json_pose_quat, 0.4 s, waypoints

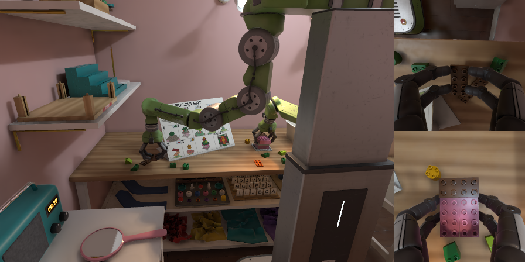R 501 -20 51, 42 -1 -91, -2 -100 0, 59, tips 18 -38 146, 18 37 146, -18 37 146, -18 -38 146. L 335 584 50, 0 0 -100, 4 100 0, 25, tips 18 20 131, 18 -21 131, -18 -21 131, -18 18 130. Base. Camera -703 492 562, 93 -10 -34, -11 -99 0
{"right": {"position": [0.501, -0.020, 0.051], "rotation": [0.003, 0.977, -0.007, 0.215], "gripper": 0.059, "thumb": [0.018, -0.038, 0.146], "index": [0.018, 0.037, 0.146], "middle": [-0.018, 0.037, 0.146], "ring": [-0.018, -0.038, 0.146]}, "left": {"position": [0.335, 0.584, 0.050], "rotation": [0.000, 0.018, 1.000, 0.002], "gripper": 0.025, "thumb": [0.018, 0.020, 0.131], "index": [0.018, -0.021, 0.131], "middle": [-0.018, -0.021, 0.131], "ring": [-0.018, 0.018, 0.130]}, "base": [0.000, 0.000, 0.000]}

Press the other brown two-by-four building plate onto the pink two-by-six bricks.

{"right": {"position": [0.499, -0.021, 0.052], "gripper": 0.064, "thumb": [0.018, -0.041, 0.146], "index": [0.018, 0.040, 0.147], "middle": [-0.018, 0.040, 0.146], "ring": [-0.018, -0.041, 0.146]}, "left": {"position": [0.355, 0.525, 0.116], "rotation": [0.000, -0.074, 0.997, 0.000], "gripper": 0.010, "thumb": [0.018, 0.016, 0.129], "index": [0.018, -0.014, 0.128], "middle": [-0.018, -0.014, 0.129], "ring": [-0.018, 0.013, 0.129]}}
